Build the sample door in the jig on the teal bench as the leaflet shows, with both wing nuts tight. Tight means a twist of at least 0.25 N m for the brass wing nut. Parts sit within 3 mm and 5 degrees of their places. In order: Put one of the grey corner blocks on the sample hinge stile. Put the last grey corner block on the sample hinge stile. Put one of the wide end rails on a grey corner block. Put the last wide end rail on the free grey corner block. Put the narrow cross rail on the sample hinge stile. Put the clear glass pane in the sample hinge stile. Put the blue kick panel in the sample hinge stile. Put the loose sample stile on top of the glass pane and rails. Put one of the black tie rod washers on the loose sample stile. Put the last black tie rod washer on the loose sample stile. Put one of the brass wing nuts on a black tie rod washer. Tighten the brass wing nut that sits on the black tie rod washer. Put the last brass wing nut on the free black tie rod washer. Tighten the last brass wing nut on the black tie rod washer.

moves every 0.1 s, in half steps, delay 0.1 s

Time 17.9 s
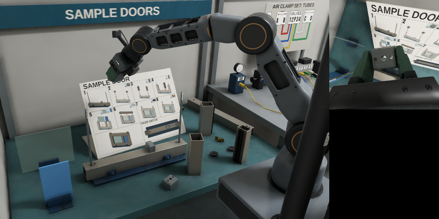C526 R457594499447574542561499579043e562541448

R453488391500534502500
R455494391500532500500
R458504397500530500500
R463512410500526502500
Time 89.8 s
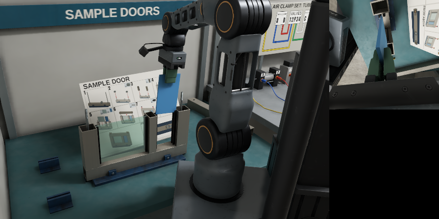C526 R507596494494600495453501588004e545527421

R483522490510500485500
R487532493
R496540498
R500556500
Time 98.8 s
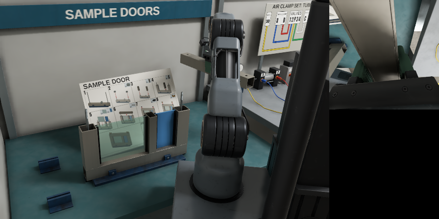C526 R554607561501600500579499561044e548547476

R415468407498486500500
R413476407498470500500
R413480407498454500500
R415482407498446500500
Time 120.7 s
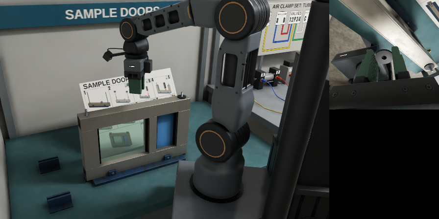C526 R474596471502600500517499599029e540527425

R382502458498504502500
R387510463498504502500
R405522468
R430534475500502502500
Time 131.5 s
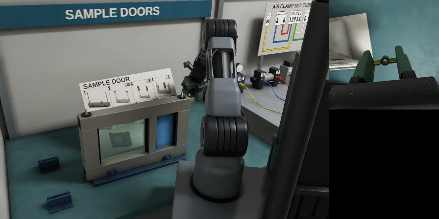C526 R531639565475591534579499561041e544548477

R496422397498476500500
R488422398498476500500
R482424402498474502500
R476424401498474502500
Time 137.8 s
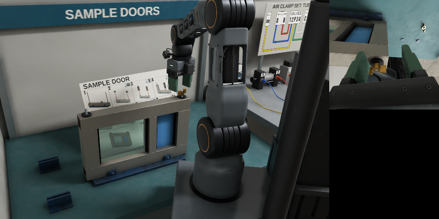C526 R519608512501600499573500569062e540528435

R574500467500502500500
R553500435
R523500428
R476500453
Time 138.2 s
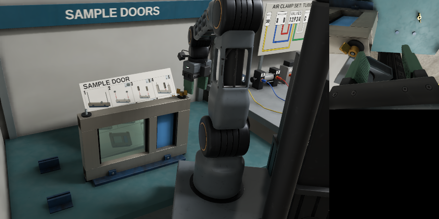C526 R532608504500600499573500568062e543527428

R445500487
R435502528498502500500
R440502560
R473502572
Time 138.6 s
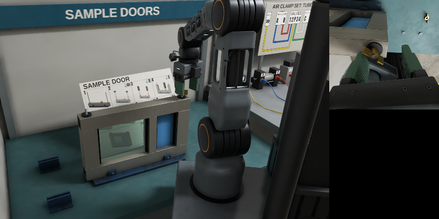C526 R522608505501600499574500567062e543527427

R515500556
R549498517502502500500
R568500481
R562500444502502500500
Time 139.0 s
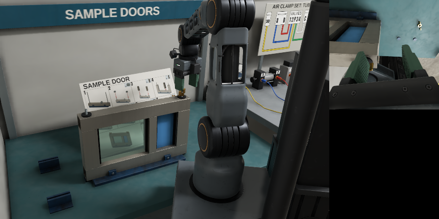C526 R526609513501600499575500567063e541528436

R536500425
R492500441
R456500474
R436502514498500500500
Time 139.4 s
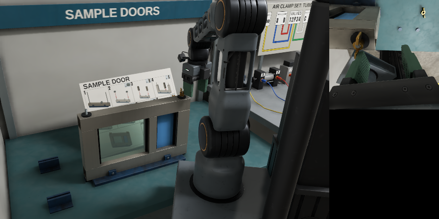C526 R530608501501600500575499566061e543527423

R435500550498502500500
R459502570
R497502566
R539500532502502502500
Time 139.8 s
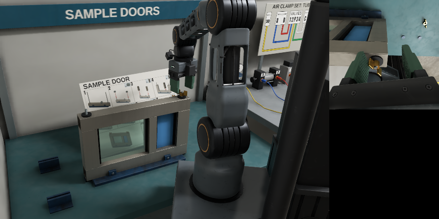C526 R520609511501600498576500565062e541527433

R563500496
R565500454
R549500429
R509500433500502498500
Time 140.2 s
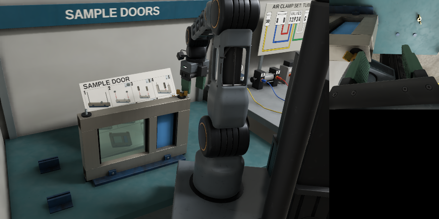C526 R531609507500600499576500564062e542527431

R468500457
R442500498498500500500
R434500536
R449500567
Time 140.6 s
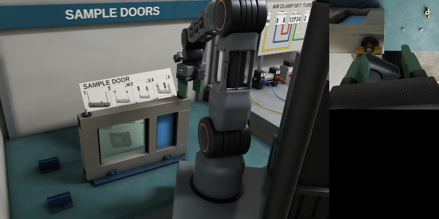C526 R525609501501600499577500564062e543527424

R481502574500502502500
R526502545
R556500508
R566500466
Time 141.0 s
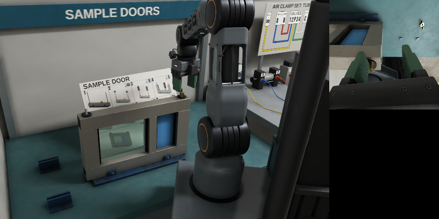C526 R525609513500600499578501563063e541528435

R557500435500502498500
R523500426
R483500444
R451504491
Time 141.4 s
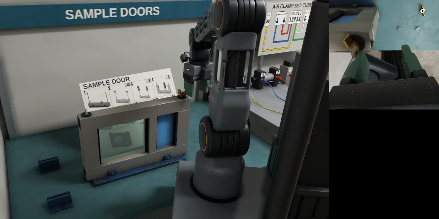C526 R531609500501600500578500562061e544527422

R435506526500500500500
R444510519
R463510492
R484504482
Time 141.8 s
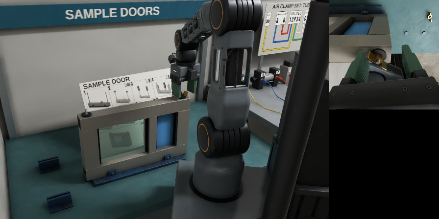C526 R520611502501600500578499562062e542527427

hold
R500502500
hold
R500500500500500500460
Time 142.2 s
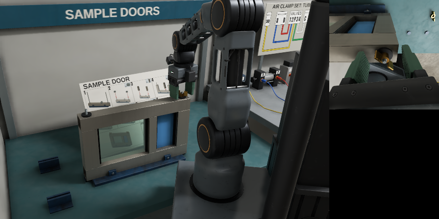C526 R519611501501600500578499562062e542527427

R500500502498500500460
R500500500498500500460
hold
hold
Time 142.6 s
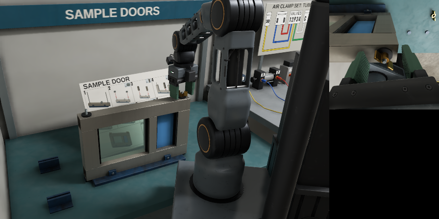C526 R519611501501600499578500562058e542527427

R500500500500500500460
R500500500500500500460
R500500500500500500465
hold
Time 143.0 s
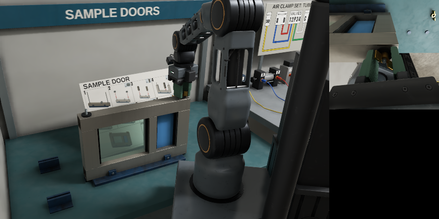C526 R519611501501600499578500562023e542527427

hold
hold
hold
R498500500502508500500
R498500500502544500500
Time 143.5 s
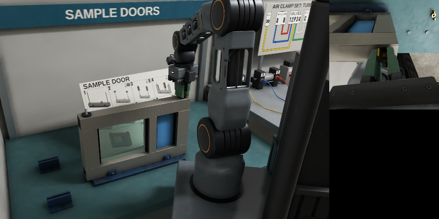C526 R519611501501600499578500562014e542527427

R498500500500580500500
R498500500500598500500
R498498500500602500500
R498498500500602500500
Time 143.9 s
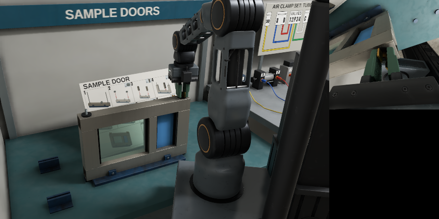C526 R519611501501600499599499517014e542527427

R498498500500602500500
R498498500500602500500
R500498500500600500500
R500498500500586500500
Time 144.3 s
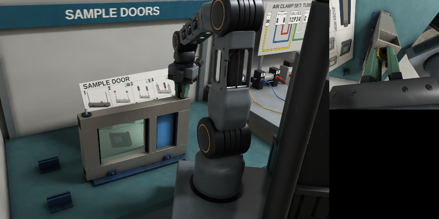C526 R519611501501600499582499443014e542527427

R500498500500570500500
R500498500500552500500
R500498500500536500500
R500498500500520500500
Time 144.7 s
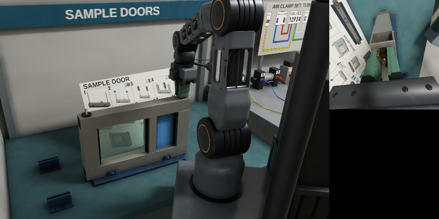C526 R519611501500600499543499410014e542527427

hold
hold
hold
hold
hold
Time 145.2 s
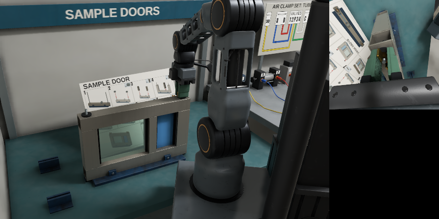C526 R519611501500600499536499407014e542527427

R500496500
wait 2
R500496500500520500500
R500496500500536500500
R500496500500536500500
R500496500500528500500
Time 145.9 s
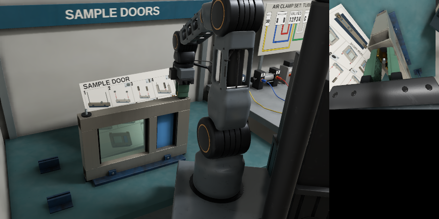C526 R519611501500600499519499402015e542527427

R500496500500518500500
hold
hold
R500496500500504500521
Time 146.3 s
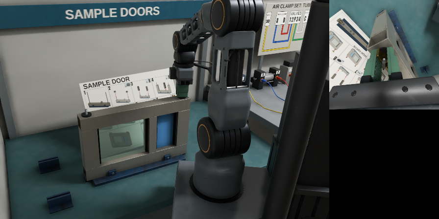C526 R519611501500600499513499401015e542527427

hold
hold
hold
hold
hold
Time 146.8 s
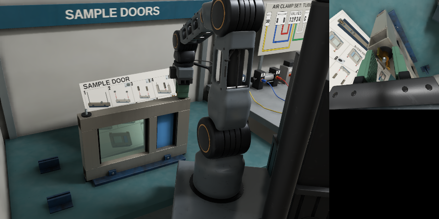C526 R519611501500600500512500401035e542527426

hold
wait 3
R500502500
hold
hold
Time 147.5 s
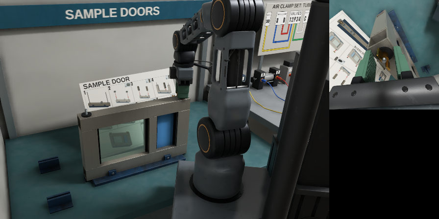C526 R519611501500600499512499401036e542527427

hold
R500480500500500500528
R500462500500498500500
R510458505500482500500
R519468512500464500500
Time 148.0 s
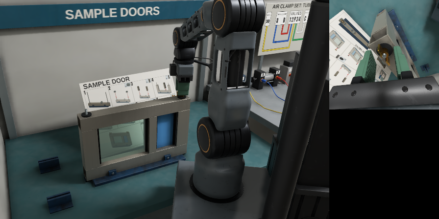C526 R519607501500600499512499401036e543527425

R528486517500452500500
R534504519500446500500
R536514522500442498500
R536516522500442498500
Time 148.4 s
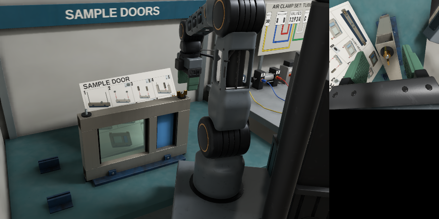C526 R526604505500600499549499413064e543527427

R536518520500442500500
R534518519500442500500
R534520519500442500500
R534520521502442500500
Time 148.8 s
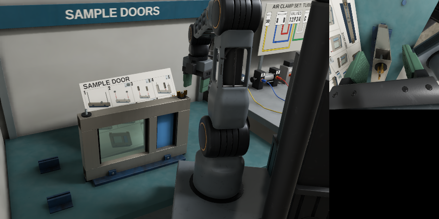C526 R534608509500600499582499443064e543527431

R534520519502442500500
R534520519500442498500
R534520519500442498500
R534520519500442500500
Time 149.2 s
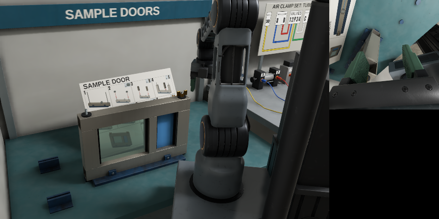C526 R540612513500600499598500478064e543528435

R532522519500442500500
R532526519500440498500
R530528517500442498500
R528528517500442500500
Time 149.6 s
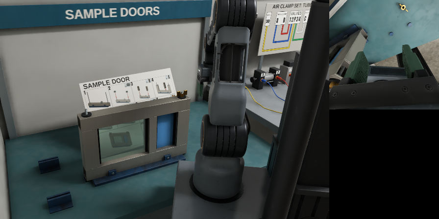C526 R548617517500600499597500523064e544529442

R526528517500442500500
R527530515502442500500
R525534513502442500500
R523536512500442500500
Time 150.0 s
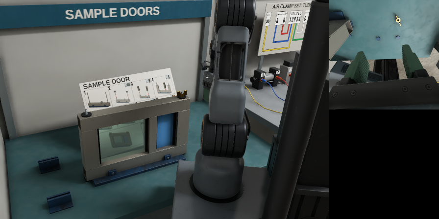C526 R554623521500600499578501562064e546531448

R521536514500442500500
R521536512500442500500
R519538510500442498500
R517540510502442498500
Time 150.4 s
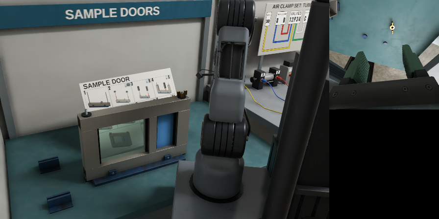C526 R559632524500600499543501590064e548533455

R513540509502442500500
R511542507500442500500
R512542505500442500500
R510542505500442500500
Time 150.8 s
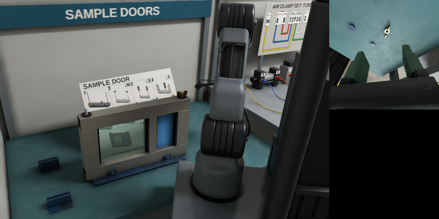C526 R562641525500600499500501600064e550537461

R508542505500442500500
R508542505500442500500
R506544503502442500500
R504544500502442500500
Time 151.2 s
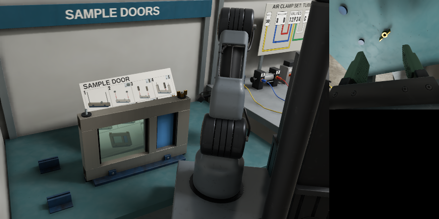C526 R564650527500600499457501590064e552541467

R502544500500444500500
R502542500500446498500
R500538500500462498500
R500530500500482500500
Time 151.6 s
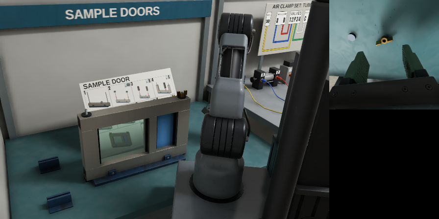C526 R564660527500600499423501564064e554545473

R500516500500494500500
R500504500
hold
hold
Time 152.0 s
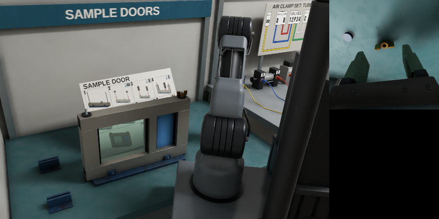C526 R564664527500600499418501557064e554547475

R500512500
R500526500
R500536502
R500540502
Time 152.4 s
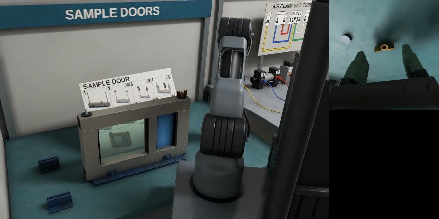C526 R564668527500600499418501558064e555550478

R500536500
R500528498
R500516498
R500504500
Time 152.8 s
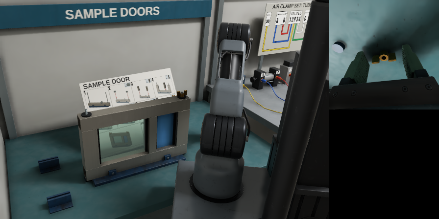C526 R564674527500600499418501558064e555553481

hold
hold
R500500500500498500462
hold
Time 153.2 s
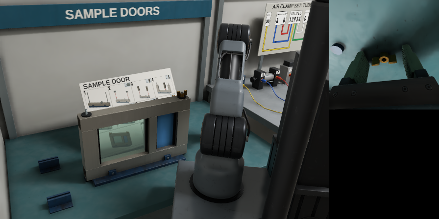C526 R564675527500600499418501557064e555554481

hold
hold
hold
hold
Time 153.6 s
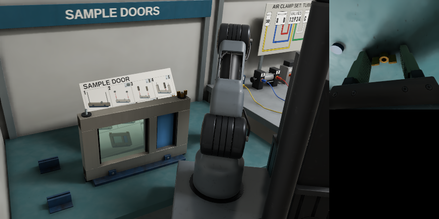C526 R564675527500600499418501557051e555554481

hold
hold
R500496500
R498480500
